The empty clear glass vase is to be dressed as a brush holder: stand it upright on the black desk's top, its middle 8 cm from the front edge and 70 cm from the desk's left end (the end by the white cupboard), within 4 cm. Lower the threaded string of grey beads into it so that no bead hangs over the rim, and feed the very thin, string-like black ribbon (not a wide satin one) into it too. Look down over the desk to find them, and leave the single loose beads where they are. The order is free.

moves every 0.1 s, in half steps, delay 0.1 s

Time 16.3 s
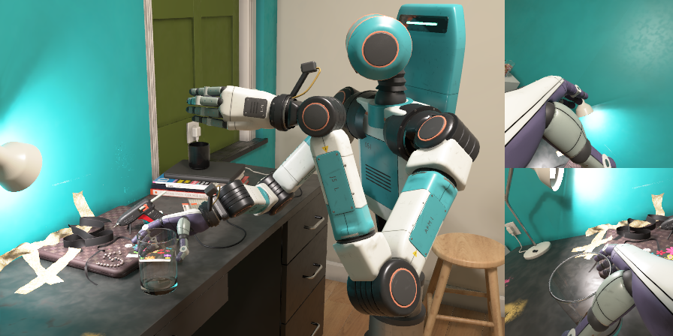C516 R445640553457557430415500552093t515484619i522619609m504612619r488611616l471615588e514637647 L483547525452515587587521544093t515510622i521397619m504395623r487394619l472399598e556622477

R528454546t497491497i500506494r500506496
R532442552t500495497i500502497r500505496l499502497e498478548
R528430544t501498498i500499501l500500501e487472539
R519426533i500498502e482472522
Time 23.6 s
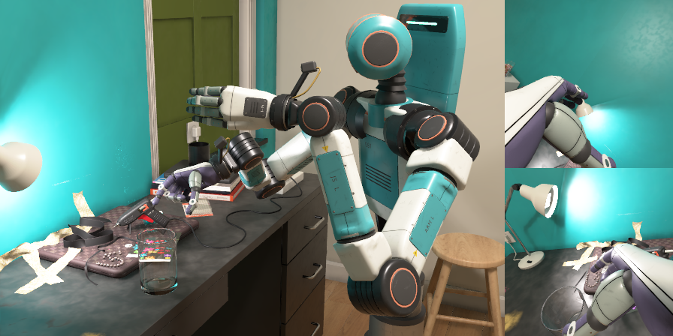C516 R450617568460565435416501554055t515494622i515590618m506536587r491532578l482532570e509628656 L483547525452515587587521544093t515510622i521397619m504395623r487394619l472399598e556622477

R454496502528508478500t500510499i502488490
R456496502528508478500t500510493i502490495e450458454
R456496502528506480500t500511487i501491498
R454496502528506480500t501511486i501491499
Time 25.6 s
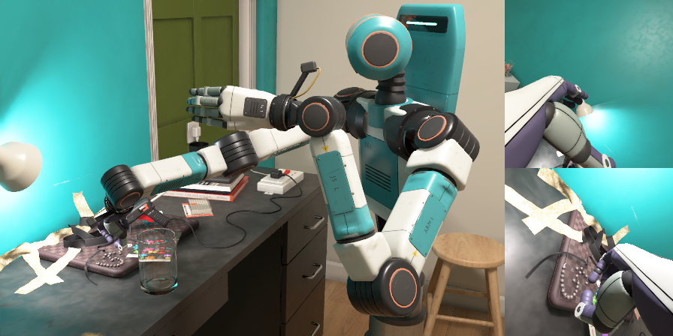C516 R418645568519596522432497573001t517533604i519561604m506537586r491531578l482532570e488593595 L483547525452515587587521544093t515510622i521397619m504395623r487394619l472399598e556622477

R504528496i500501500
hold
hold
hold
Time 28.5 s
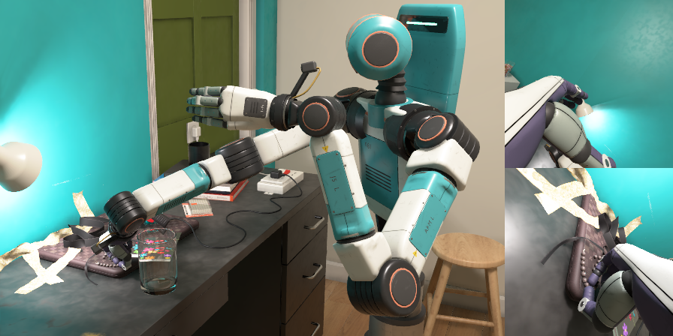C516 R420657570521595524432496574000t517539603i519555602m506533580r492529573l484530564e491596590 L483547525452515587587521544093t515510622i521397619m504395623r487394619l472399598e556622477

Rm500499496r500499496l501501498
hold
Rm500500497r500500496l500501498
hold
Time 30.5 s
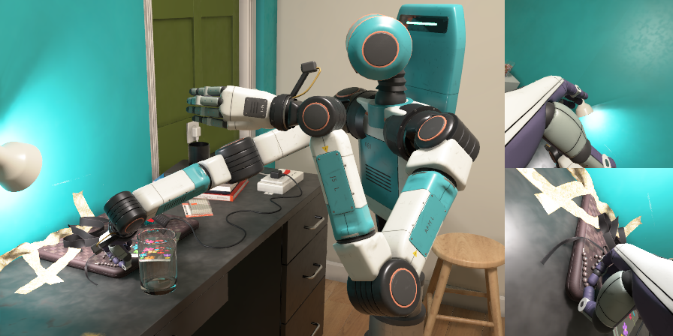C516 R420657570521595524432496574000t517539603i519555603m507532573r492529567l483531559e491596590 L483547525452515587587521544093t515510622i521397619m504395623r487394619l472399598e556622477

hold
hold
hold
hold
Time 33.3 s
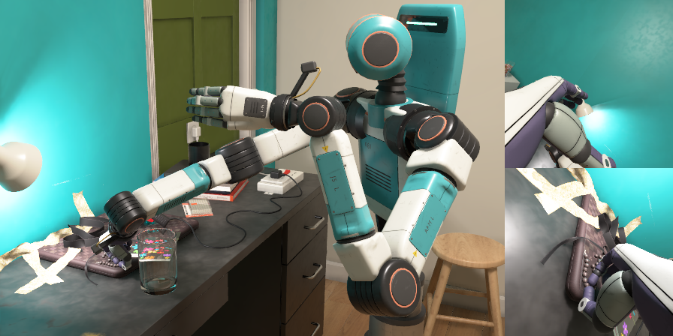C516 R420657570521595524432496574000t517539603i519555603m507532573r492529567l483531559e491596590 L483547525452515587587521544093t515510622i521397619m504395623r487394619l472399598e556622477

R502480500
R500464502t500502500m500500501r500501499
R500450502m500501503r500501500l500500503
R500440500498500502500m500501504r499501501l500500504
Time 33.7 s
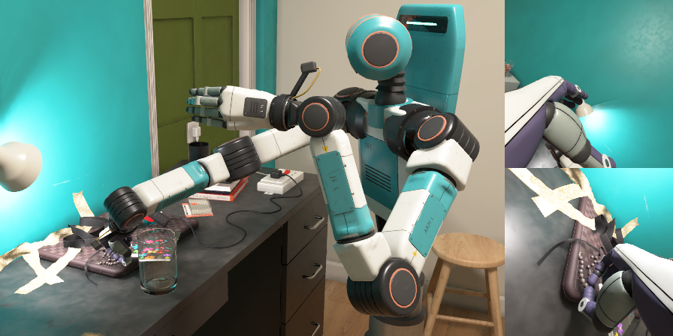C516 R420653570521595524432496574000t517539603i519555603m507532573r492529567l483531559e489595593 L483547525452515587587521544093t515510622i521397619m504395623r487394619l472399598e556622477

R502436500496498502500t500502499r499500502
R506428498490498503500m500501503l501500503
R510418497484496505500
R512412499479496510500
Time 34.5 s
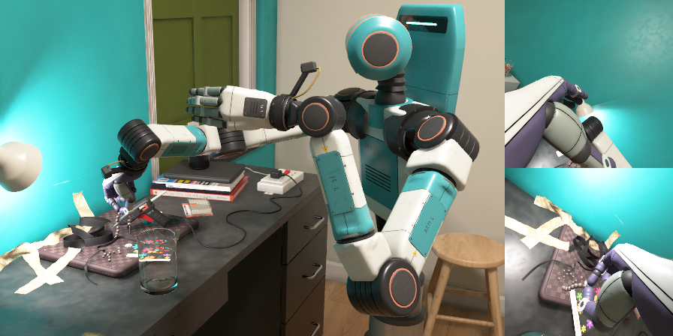C516 R423620567510599504429504570000t517539604i519555603m507534578r492529570l483531562e481586616 L483547525452515587587521544093t515510622i521397619m504395623r487394619l472399598e556622477

R561466465477494508500m500499497l501500499e497488536
R569486458479494508500m500499497r500500496l501500498e500504524
R569498458483496507500m500500497e499502514
R559502463484498505500m500500498r500500497l501500499e499494508
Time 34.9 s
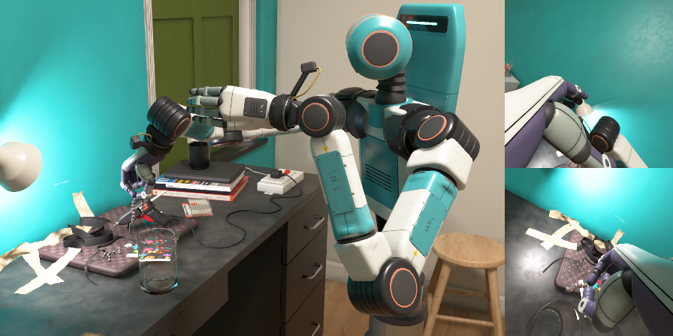C516 R436611560502599486425511565000t517539604i520555603m507533575r492529569l483531561e480583625 L483547525452515587587521544093t515510622i521397619m504395623r487394619l472399598e556622477

R546500470488498503500e498488506
R527500484494498500500i500497499r500500497e498490502
Rt500503498i500498499m500500501r500500499l501500502
Rm500500503r500500501l501501503
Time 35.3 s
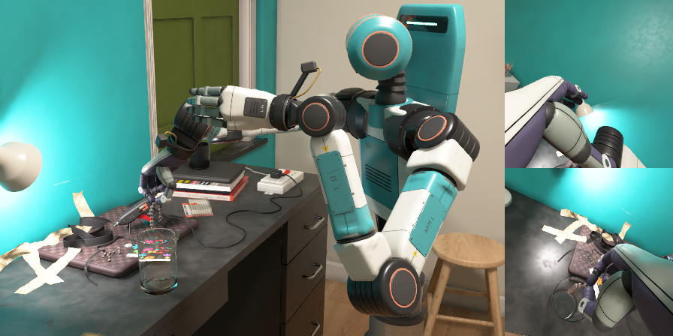C516 R445612553499598478423513563000t517539604i520555603m507533573r492529567l483531559e480581626 L483547526452515587587521544093t515510622i521397619m504395623r487394619l472399598e556622477

Rr499500502
Rm500500503l500501503
hold
R500504500
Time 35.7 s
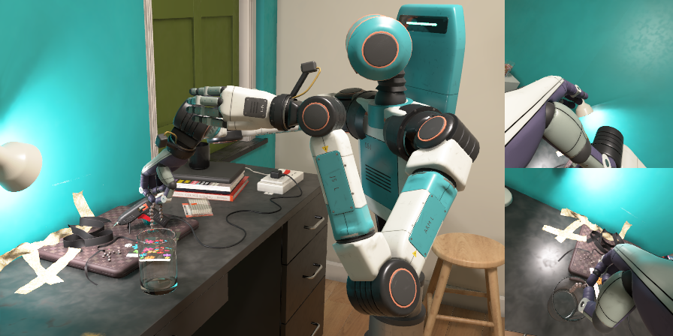C516 R445612553499598478424514563000t517539604i520555603m507533576r492529569l483531561e480581626 L483547525452515587587521544093t515510622i521397619m504395623r487394619l472399598e556622477

R500522500e500500506
R500540498e501498510
R500546500e501498510
R500548500e501498510
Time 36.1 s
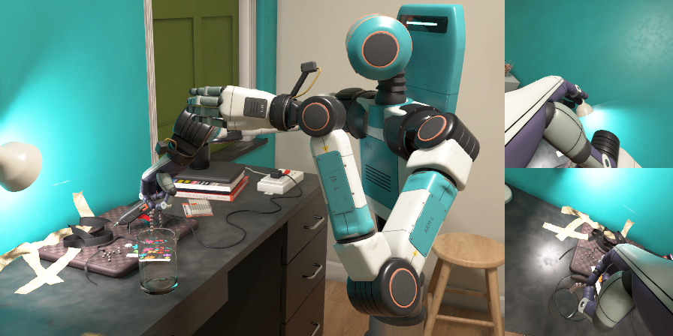C516 R445617553499598478423514563000t517539604i520555603m507533577r491529569l482531562e480581627 L483547525452515587587521544093t515510622i521397619m504395623r487394619l472399598e556622477

R500544500i500498499m500501501r500501500l501500502e501504508
R500540500
R500538500500498500500
R500532500t500502499r500500499l501500501
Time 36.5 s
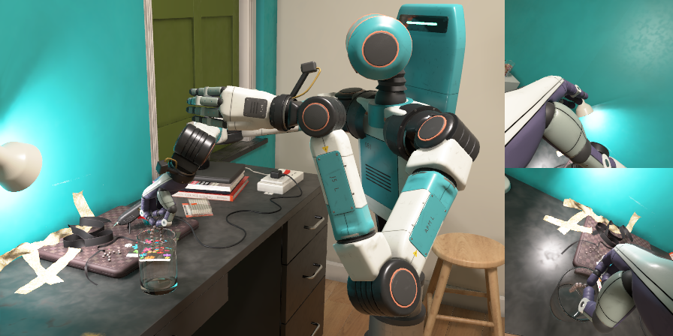C516 R445627553500598478424514563000t517539604i519555603m507533578r492530570l482531563e480582628 L483547525452515587587521544093t515510622i521397619m504395623r487394619l472399598e556622477

R502518502t500501500i500499500r500500499l501500500
Rt500499500i500501500l500500499
R500498500
Rt500498500
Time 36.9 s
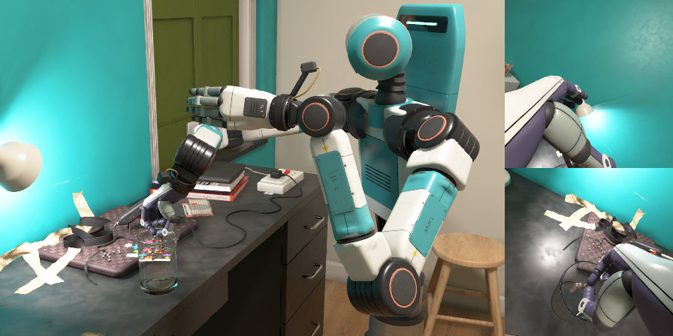C516 R445631553500598478423514562000t517539604i519555603m507534578r492530570l482531563e481585628 L483547525452515587587521544093t515510622i521397619m504395623r487394619l472399598e556622477

Rt500496500i499505501m500501503r500500503l500501502
Rt500494500i499506501m500501505r500500505l500501504
Rt501496501i499506501m500501506r500500505l500502504
Rm499501505r500501505l500501505
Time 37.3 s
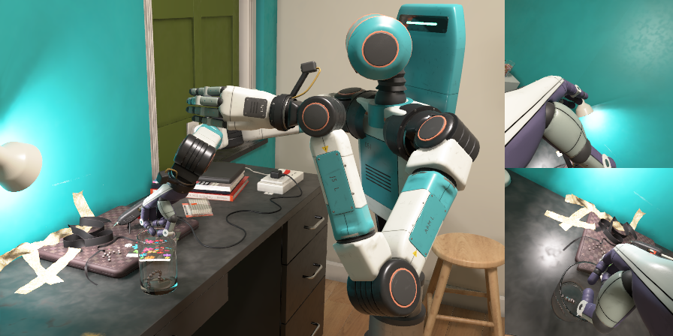C516 R445631553500598478423514562000t517535604i519559604m507534580r492530572l482532564e481585628 L483547525452515587587521544093t515510622i521397619m504395623r487394619l472399598e556622477

Rt501500500m499501503l500500505
Rm499501503l500500504
Rm500501502
hold
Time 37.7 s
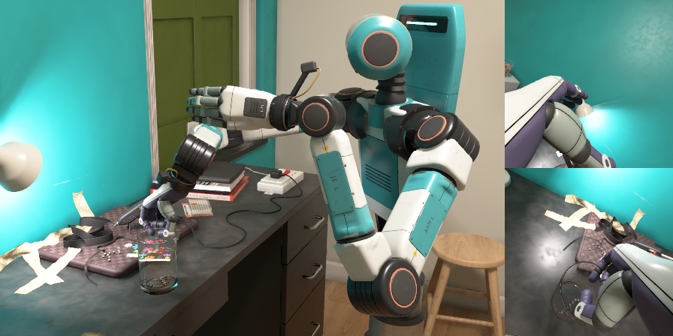C516 R445631553500598478423514562001t518533604i518563604m506536586r492531578l482532570e481585628 L483547525452515587587521544093t515510622i521397619m504395623r487394619l472399598e556622477

hold
R492478505498502500500t500498500i500501500
R479458514
R456454528496502502500
R435466539496502504500
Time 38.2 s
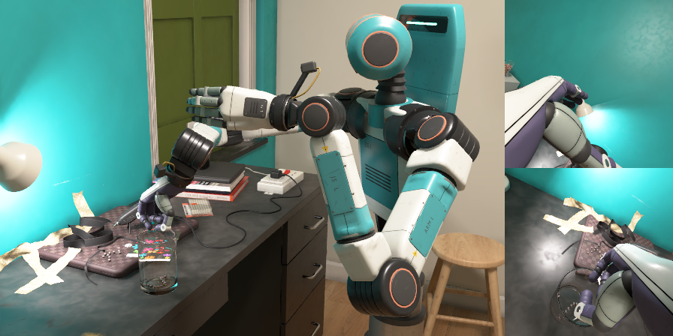C516 R443627554499597477423514563003t518532604i518564604m506536587r492531578l482532570e480583629 L483547525452515587587521544093t515510622i521397619m504395623r487394619l472399598e556622477

R422484547494504504500e501484532
R418504551492504505500t499500500
R418518551493504507500
R422524549495504506500
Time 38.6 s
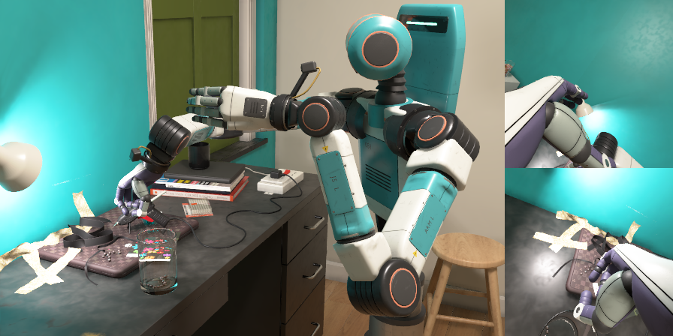C516 R427623563496596473424515564004t518531604i518564604m506536587r492531578l482532570e480580636 L483547525452515587587521544093t515510622i521397619m504395623r487394619l472399598e556622477

R433530540496504504500
R444536533496502504500
R456546528496502504500
R462552525496502504500e504520504
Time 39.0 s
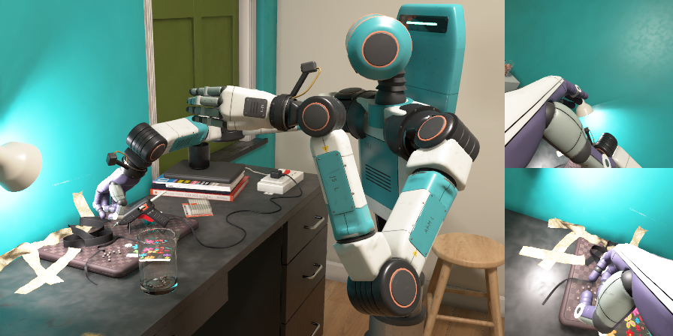C516 R411630572492595470425515565003t517532604i518564604m506536587r492531578l482532570e481583639 L483547525452515587587521544093t515510622i521397619m504395623r487394619l472399598e556622477

R467556519e504518496
R471558516e503522492
R477552514498502502500e501520490
R481542514e503520492
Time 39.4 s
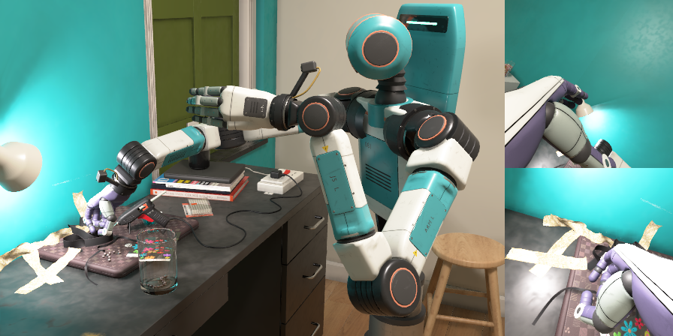C516 R403642577491594468426515565003t517532604i518564604m506536587r492531578l482532570e482588638 L483547525452515587587521544093t515510622i521397619m504395623r487394619l472399598e556622477

R489520507e502512494
hold
hold
hold
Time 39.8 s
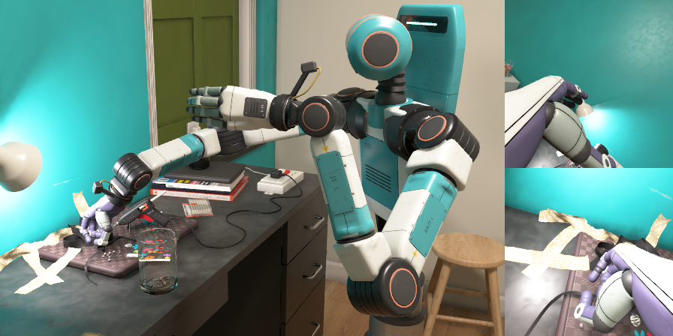C516 R401648579490594468426515566003t517532604i518564604m506536587r492531578l482532570e482591636 L483547525452515587587521544093t515510622i521397619m504395623r487394619l472399598e556622477

hold
hold
R500512500
R500524498500498502500
R500526496
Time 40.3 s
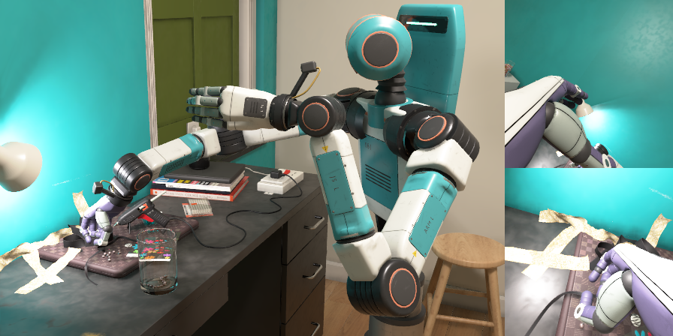C516 R401649579490594468426514566003t517532604i518564604m506536587r492531578l482532570e482591636 L483547526452515587587521544093t515510622i521397619m504395623r487394619l472399598e556622477

R500518498
R502516500
R502516500
R500516500
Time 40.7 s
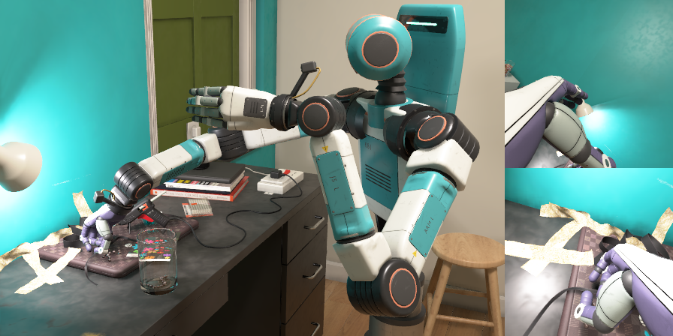C516 R400654578489594468426514565003t517532604i518564604m506536587r492531578l482532570e483594635 L483547525452515587587521544093t515510622i521397619m504395623r487394619l472399598e556622477

R500514500
hold
R500502500
Rt500501500i500499500
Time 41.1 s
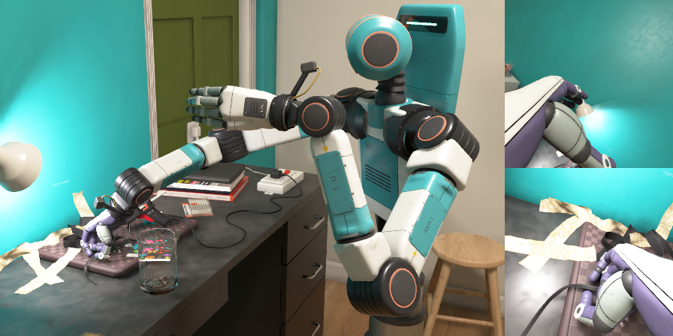C516 R400657578489594468426514565003t517532604i518564604m506536587r492531578l482532570e483595634 L483547525452515587587521544093t515510622i521397619m504395623r487394619l472399598e556622477

Rt500505500i500496499
hold
Ri500496499
Rt500502500i500496500
Ri500496500
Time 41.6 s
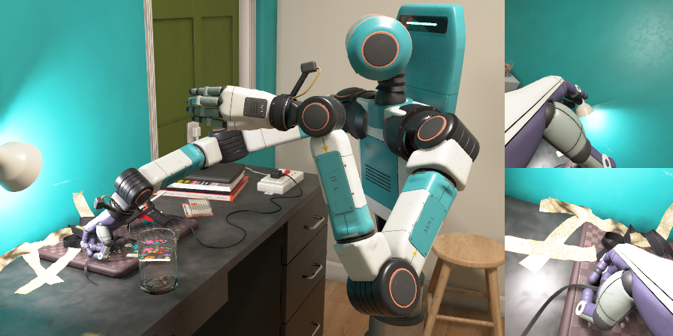C516 R400657578489594468426514565000t517536604i519560604m506536587r492531578l482532570e483595634 L483547525452515587587521544093t515510622i521397619m504395623r487394619l472399598e556622477

Rt500502500i500496499
Rt500503500i501495499
Rt500503500i501495499
Rt500503500i501496499
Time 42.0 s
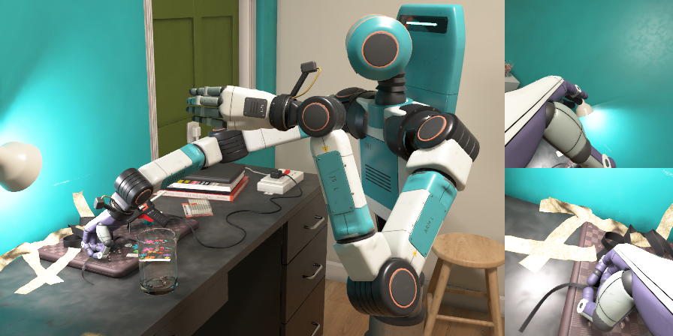C516 R400657578489594468426514565000t517538604i519555603m506536587r492531578l482532570e483595634 L483547525452515587587521544093t515510622i521397619m504395623r487394619l472399598e556622477

Rt500503500i500495498
Ri500496498
hold
Rt501504499
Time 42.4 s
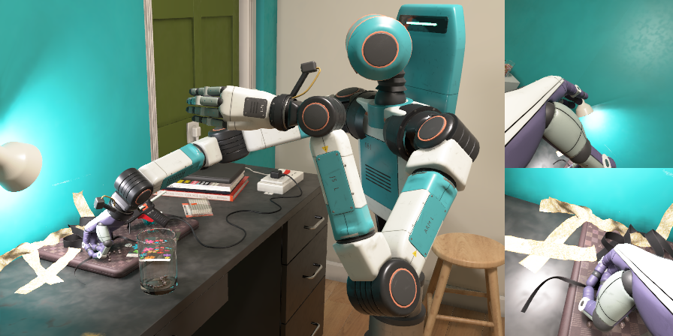C516 R400657578489594468426514565000t517540605i520553603m506536587r492531578l482532570e483595634 L483547525452515587587521544093t515510622i521397619m504395623r487394619l472399598e556622477

hold
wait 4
Rt501500498i501498498
Rt501504496i501494496m500499497r500499498l501500499
Rt501508493i502491493m500498496r500499496l501499496
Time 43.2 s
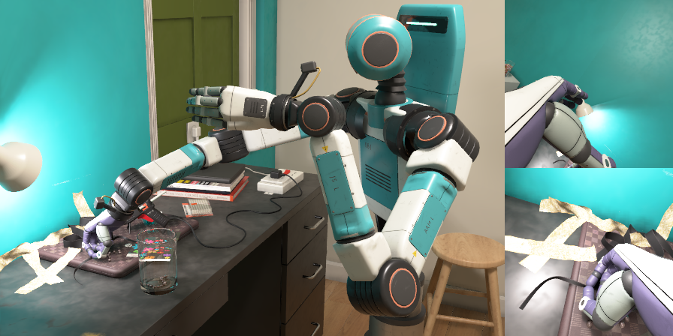C516 R400657578489594468426514565000t517540605i520552603m506536587r492531578l482532570e483595634 L483547525452515587587521544093t515510622i521397619m504395623r487394619l472399598e556622477

Rt501510493i502491493m500498496l502499496
Rm500498496r500499496l502499496
Rm500498496r500499496l502500496
Rm500499496r500499496l501499496
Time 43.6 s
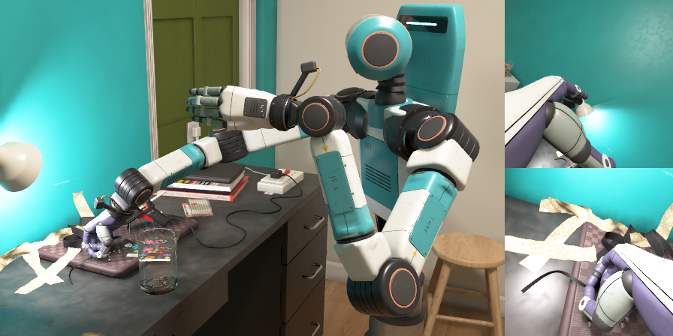C516 R400657578489594468426514565000t517541603i520551601m506534583r492530574l483531566e483595634 L483547525452515587587521544093t515510622i521397619m504395623r487394619l472399598e556622477

Rm500499496r500499496l501499496
R500494500m500499496r500499496l500499496
R500478500m500499496r500499496
R502460500m500499496r500499496l500500498
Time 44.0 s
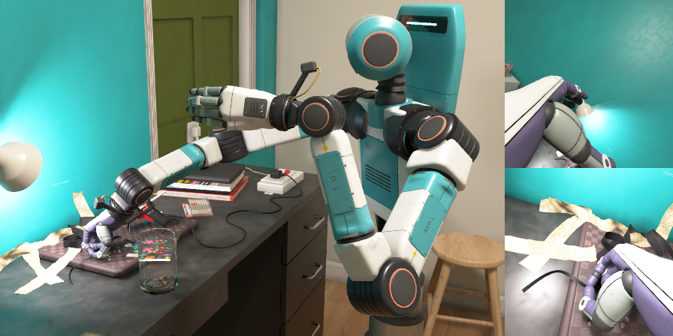C516 R400657578489594468426514565000t517541603i520551601m507533578r492529570l484530561e483595634 L483547525452515587587521544093t515510622i521397619m504395623r487394619l472399598e556622477

R502450502502502500500m500499496r500499496l500501498
R500444504m500500496r500500496e495468508
R499432510500500498500
R499416516m500501498
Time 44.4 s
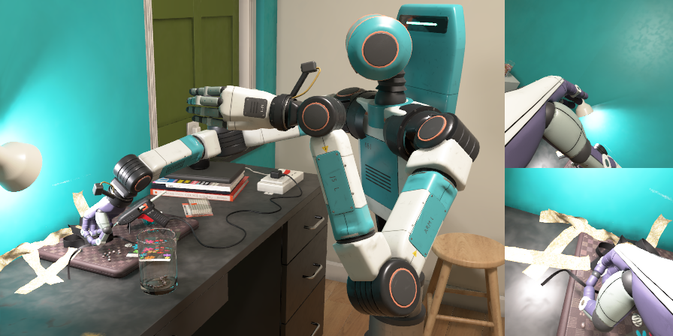C516 R400647578489594469426513566000t517541603i520551601m507532573r492528566l483531557e482590636 L483547525452515587587521544093t515510622i521397619m504395623r487394619l472399598e556622477

R503406516498500500500m500501498r499501498
R509400511496500504500
R520400498493496509500e501460536
R529402484487496515500r500500498e503464538
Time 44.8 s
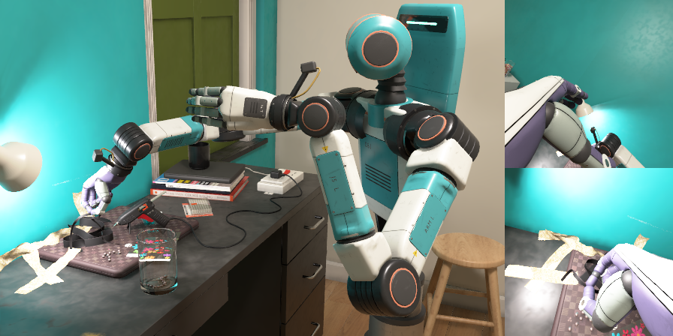C516 R401627581488594467426514566000t517541603i520551601m507533570r492529565l483531557e482582642 L483547525452515587587521544093t515510622i521397619m504395623r487394619l472399598e556622477

R538408471483496517500
R541410465482494520500
R545414462482494520500
R547418458482494520500
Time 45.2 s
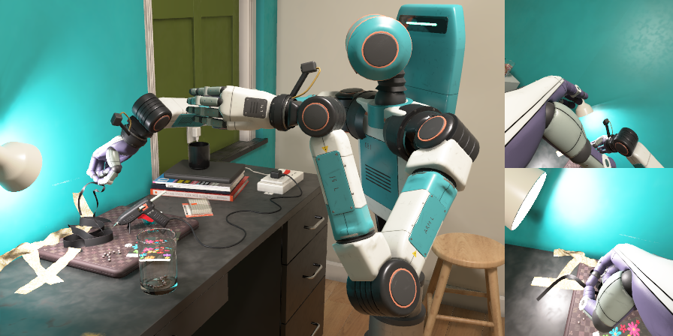C516 R408606575477587456422511562000t517541603i520551601m507533570r492529564l483531557e483576650 L483547525452515587587521544093t515510622i521397619m504395623r487394619l472399598e556622477

R554430449480494522500e503486510
R561446441480494522500
R569468434482494520500
R575488430483494517500
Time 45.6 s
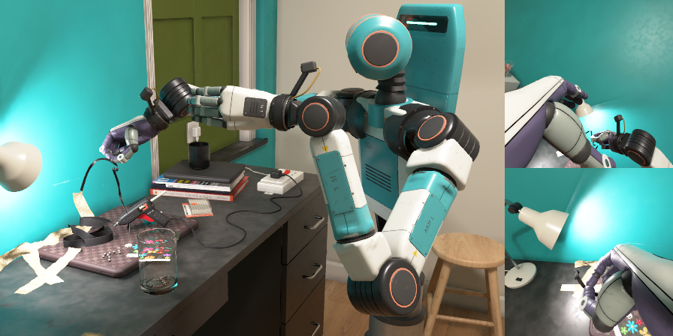C516 R420590564466575443418506557000t517541603i520551601m507533570r492529564l483531557e483574652 L483547526452515587587521544093t515510622i521397619m504395623r487394619l472399598e556622477

R574498428483496517500e494518470
R573504430485496515500e491516465
R560504443489496513500e493518464
R543504458491496509500e496514472
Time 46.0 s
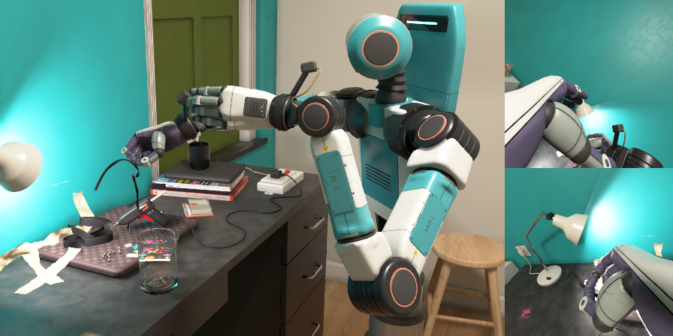C516 R435588548459562433416502554000t517541603i520551601m507533570r492529564l483531557e482578646 L483547526452515587587522544093t515510622i521397619m504395623r487394619l472399598e556622477

R522500480494498504500
R508502495
hold
hold
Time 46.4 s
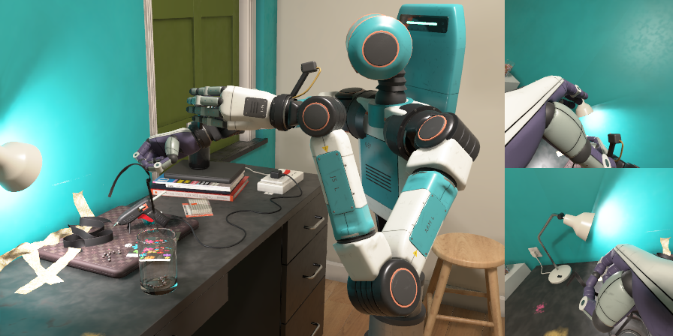C516 R441589542457558430415500552000t517541603i520551601m507533570r492529564l483531557e481580642 L483547526452515587587521544093t515510622i521397619m504395623r487394619l472399598e556622477

hold
hold
hold
hold
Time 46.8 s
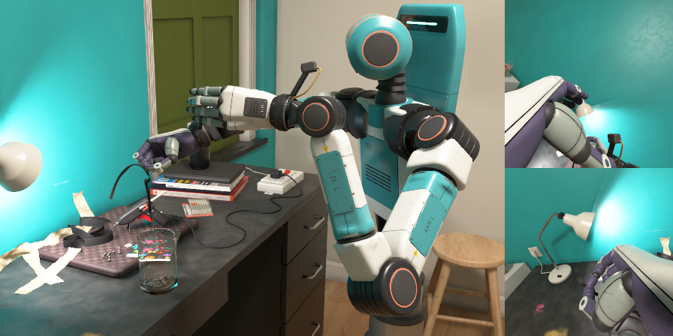C516 R441589542458558430415501552000t517541603i520551601m507533570r492529564l483531557e481580642 L483547525452515587587521544093t515510622i521397619m504395623r487394619l472399598e556622477

hold
hold
hold
hold
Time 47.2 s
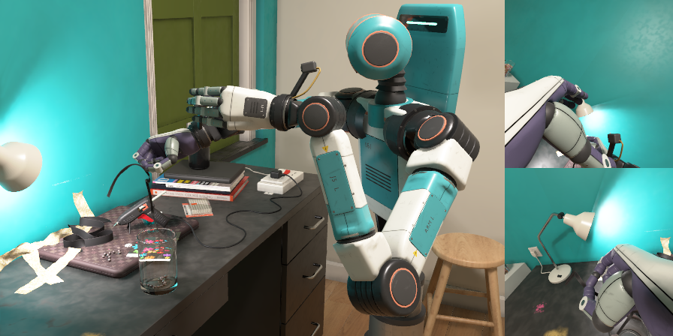C516 R441589542458558430415501552000t517541603i520551601m507533570r492529564l483531557e481580642 L483547525452515587587521544093t515510622i521397619m504395623r487394619l472399598e556622477

hold
hold
hold
hold
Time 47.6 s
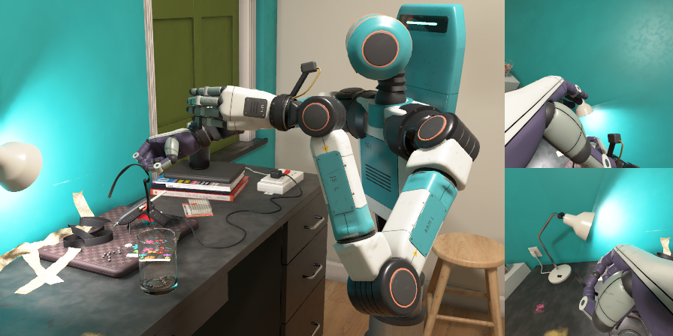C516 R441589542458558430415501552000t517541603i520551601m507533570r492529564l483531557e481580642 L483547525452515587587521544093t515510622i521397619m504395623r487394619l472399598e556622477

hold
hold
hold
hold
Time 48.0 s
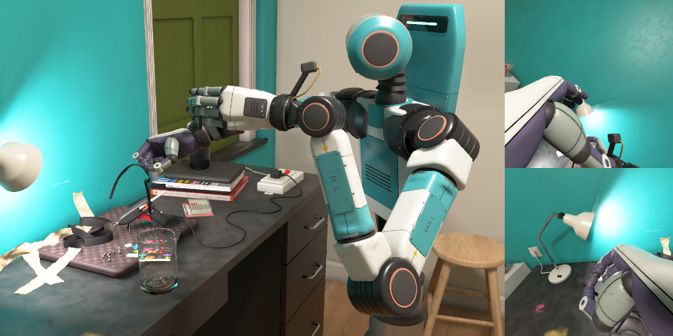C516 R441589542458558430415501552000t517541603i520551601m507533570r492529564l483531557e481580642 L483547525452515587587521544093t515510622i521397619m504395623r487394619l472399598e556622477

hold
hold
hold
hold
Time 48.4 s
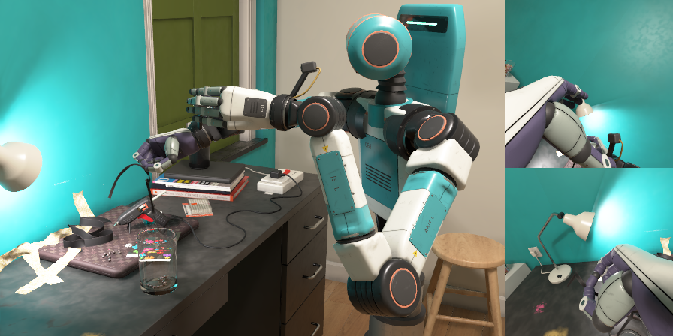C516 R441589542458558430415501552000t517541603i520551601m507533570r492529564l483531557e481580642 L483547525452515587587521544093t515510622i521397619m504395623r487394619l472399598e556622477

hold
hold
hold
hold
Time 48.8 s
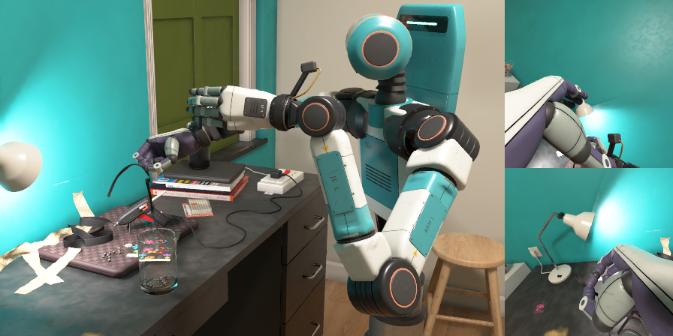C516 R441589542458558430415501552000t517541603i520551601m507533570r492529564l483531557e481580642 L483547525452515587587521544093t515510622i521397619m504395623r487394619l472399598e556622477

hold
hold
hold
hold
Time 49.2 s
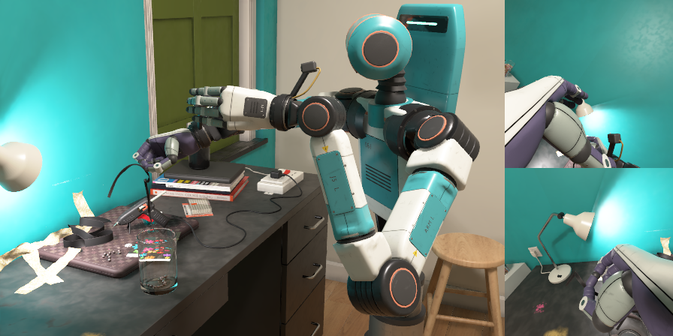C516 R441589542458558430415501552000t517541603i520551601m507533570r492529564l483531557e481580642 L483547525452515587587521544093t515510622i521397619m504395623r487394619l472399598e556622477

hold
hold
hold
hold
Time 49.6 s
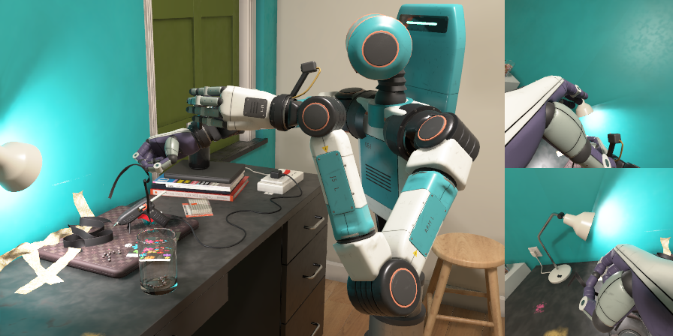C516 R441589542458558430415501552000t517541603i520551601m507533570r492529564l483531557e481580642 L483547525452515587587521544093t515510622i521397619m504395623r487394619l472399598e556622477

hold
hold
hold
hold
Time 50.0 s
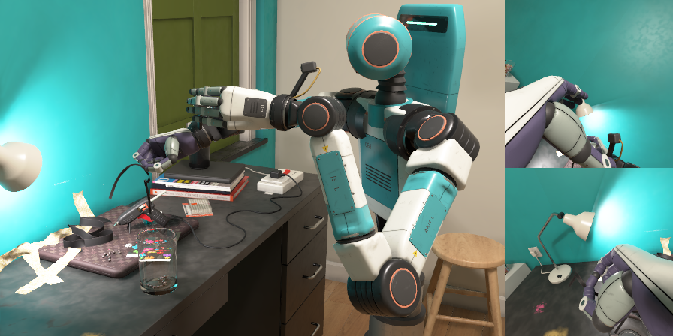C516 R441589542458558430415501552000t517541603i520551601m507533570r492529564l483531557e481580642 L483547525452515587587521544093t515510622i521397619m504395623r487394619l472399598e556622477

hold
hold
hold
hold
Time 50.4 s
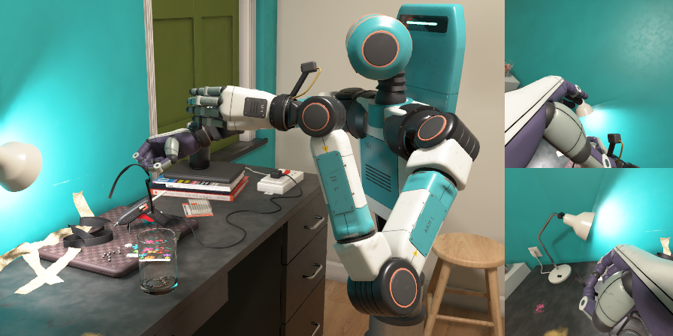C516 R441589542458558430415501552000t517541603i520551601m507533570r492529564l483531557e481580642 L483547525452515587587521544093t515510622i521397619m504395623r487394619l472399598e556622477

hold
R502502500
R504518500500500502500
R506538502
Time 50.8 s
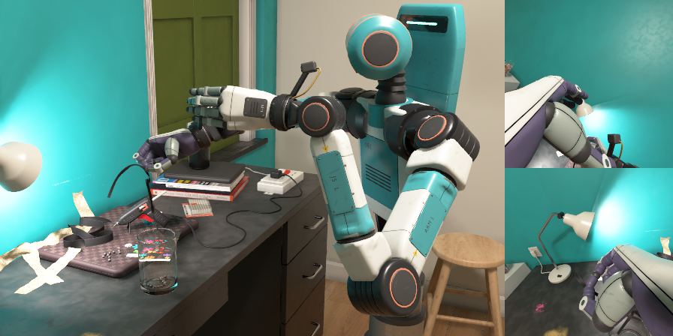C516 R441590542458558430415500552000t517541603i520551601m507533570r492529564l483531557e481580642 L483547525452515587587521544093t515510622i521397619m504395623r487394619l472399598e556622477

R506548503
R506552503e505524508
R504558504e506526505
R505560508502500498500e507526509
